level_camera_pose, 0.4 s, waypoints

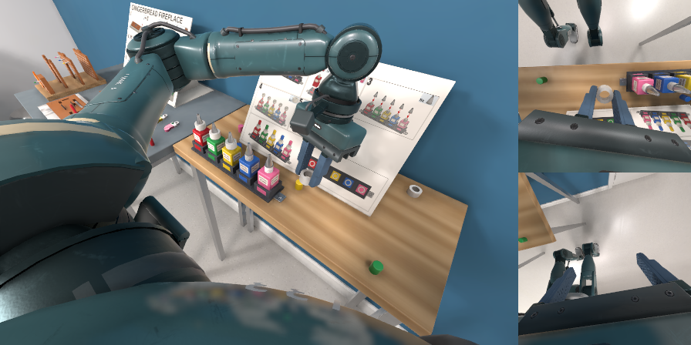R 415 195 -106, 0 100 0, 75 0 -67, 110. L 93 303 292, -14 99 -10, -55 0 84, 28. Base. Camera 437, 0 72 70, 100 0 0
R604549224500600500575500433110 L523576323486599490445500584028 B500500500

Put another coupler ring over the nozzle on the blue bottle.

L498571349490598486419500559023
